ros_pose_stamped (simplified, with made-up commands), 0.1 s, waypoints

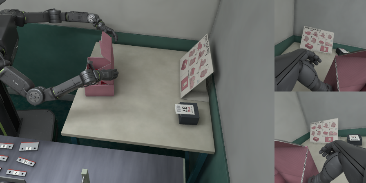R 697 -208 1034, 13 81 -57, 99 -11 7, 64, tips 12 1 104, 18 78 105, 3 78 105, -10 78 103, -23 78 90. L 720 110 1033, 7 -81 -58, -100 -4 -7, 62, tips 12 -3 105, 17 -77 105, 4 -77 105, -11 -78 102, -23 -79 90. Base. Camera 659 -1371 2045, 13 69 -71, 99 -13 6
right_pose: {position: {x: 0.6967, y: -0.2081, z: 1.0343}, orientation: {x: -0.648, y: -0.604, z: -0.365, w: 0.286}}
right_gripper: {position: 0.0639}
right_thumb: {thumb_x: 0.0118, thumb_y: 0.0010, thumb_z: 0.1043}
right_index: {index_x: 0.0175, index_y: 0.0776, index_z: 0.1055}
right_middle: {middle_x: 0.0033, middle_y: 0.0775, middle_z: 0.1052}
right_ring: {ring_x: -0.0103, ring_y: 0.0778, ring_z: 0.1025}
right_little: {little_x: -0.0231, little_y: 0.0785, little_z: 0.0904}
left_pose: {position: {x: 0.7203, y: 0.1099, z: 1.0332}, orientation: {x: 0.628, y: -0.627, z: 0.351, w: 0.298}}
left_gripper: {position: 0.0619}
left_thumb: {thumb_x: 0.0116, thumb_y: -0.0028, thumb_z: 0.1047}
left_index: {index_x: 0.0173, index_y: -0.0772, index_z: 0.1052}
left_middle: {middle_x: 0.0036, middle_y: -0.0772, middle_z: 0.1049}
left_ring: {ring_x: -0.0110, ring_y: -0.0783, ring_z: 0.1021}
left_little: {little_x: -0.0230, little_y: -0.0789, little_z: 0.0902}
base: {forward: 0.0000, left: 0.0000, turn_left: 0.000}

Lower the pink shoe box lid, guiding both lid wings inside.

right_pose: {position: {x: 0.6961, y: -0.1864, z: 1.0348}, orientation: {x: -0.599, y: -0.653, z: -0.341, w: 0.314}}
right_gripper: {position: 0.0645}
right_thumb: {thumb_x: 0.0138, thumb_y: 0.0010, thumb_z: 0.1043}
right_index: {index_x: 0.0175, index_y: 0.0772, index_z: 0.1054}
right_middle: {middle_x: 0.0034, middle_y: 0.0770, middle_z: 0.1052}
right_ring: {ring_x: -0.0102, ring_y: 0.0773, ring_z: 0.1025}
right_little: {little_x: -0.0232, little_y: 0.0795, little_z: 0.0904}
left_pose: {position: {x: 0.7142, y: 0.0841, z: 1.0332}, orientation: {x: 0.551, y: -0.695, z: 0.318, w: 0.335}}
left_gripper: {position: 0.0636}
left_thumb: {thumb_x: 0.0127, thumb_y: -0.0006, thumb_z: 0.1039}
left_index: {index_x: 0.0172, index_y: -0.0774, index_z: 0.1051}
left_middle: {middle_x: 0.0036, middle_y: -0.0776, middle_z: 0.1046}
left_ring: {ring_x: -0.0101, ring_y: -0.0782, ring_z: 0.1022}
left_little: {little_x: -0.0237, little_y: -0.0793, little_z: 0.0898}
base: {forward: -0.0007, left: 0.0005, turn_left: 0.000}
